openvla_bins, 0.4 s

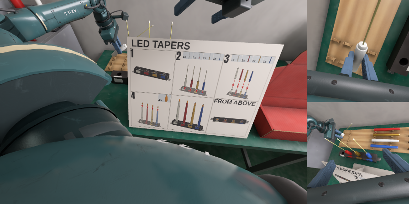R 114 -222 317, -40 -11 91, 92 -9 39, 110. L -168 -265 635, 21 46 86, -1 88 -47, 19. Base. Head 46 52. Camera 431, 0 -62 -78

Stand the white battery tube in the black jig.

128 128 128 128 128 128 255 128 145 104 116 172 97 1 128 128 128 128 128
